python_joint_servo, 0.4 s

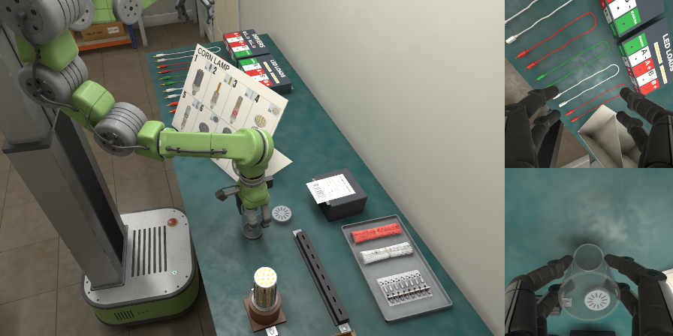R joints 23 -16 48 66 138 121 13, 431 -347 848, 0 0 -100, -20 98 0, 38, tips 19 -27 146, 18 27 146, -18 27 146, -18 -27 146. L joints 44 -29 90 56 118 158 -132, 370 437 1039, 8 -7 -99, 92 -39 10, 80, tips 18 48 147, 18 -48 147, -18 -48 147, -18 48 147. Torso joints 792. Base. Camera 332 -939 1656, 12 68 -72, 98 -18 -1
right.servo_j([0.404, -0.278, 0.841, 1.144, 2.417, 2.117, 0.235])
right.gripper.move(0.038)
right.move_thumb(0.019, -0.027, 0.146)
right.move_index(0.018, 0.027, 0.146)
right.move_middle(-0.018, 0.027, 0.146)
right.move_ring(-0.018, -0.027, 0.146)
left.servo_j([0.761, -0.504, 1.574, 0.976, 2.053, 2.760, -2.310])
left.gripper.move(0.080)
left.move_thumb(0.018, 0.048, 0.147)
left.move_index(0.018, -0.048, 0.147)
left.move_middle(-0.018, -0.048, 0.147)
left.move_ring(-0.018, 0.048, 0.147)
torso.move(0.792)
base.move(0.000, 0.000, 0.000)

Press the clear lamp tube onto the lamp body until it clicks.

right.servo_j([0.428, -0.325, 1.002, 1.153, 2.291, 2.317, 0.087])
right.gripper.move(0.023)
right.move_thumb(0.018, -0.001, 0.135)
right.move_index(0.018, -0.012, 0.128)
right.move_middle(-0.018, -0.012, 0.128)
right.move_ring(-0.018, 0.012, 0.127)
left.move_thumb(0.018, 0.049, 0.147)
